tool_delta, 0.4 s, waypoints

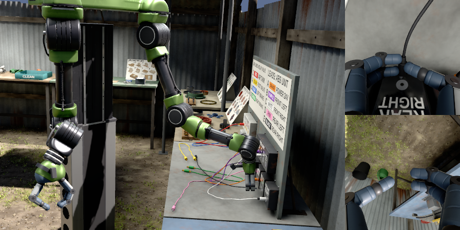R -342 574 1039, 15 96 -22, 83 0 56, 25, tips 0 -21 130, 12 20 131, -12 20 131. L 385 712 1541, 12 99 -2, 14 1 99, 4, tips 0 11 126, 12 -9 130, -12 -12 131. Base. Camera 766, 1 24 97, 100 -5 0

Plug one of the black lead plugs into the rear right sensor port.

R500500500500500500501t500500500i500500499m500500500 L556512468500500500496t500485490i500514491m500514491 B500500500
